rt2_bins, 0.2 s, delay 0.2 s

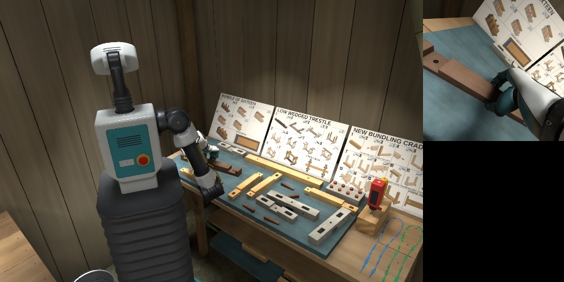R 341 -366 52, 1 0 -100, 68 -73 1, 34, tips 15 22 124, 23 71 125, 6 71 125, -10 43 56, -22 42 51. Base. Camera -1101 -81 960, 86 -18 -47, -24 -97 -7

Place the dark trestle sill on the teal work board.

0 128 128 128 128 128 128 144 127 124 128 128 133 128 128 132 128 128 128 128 128 128 128 128 128 128
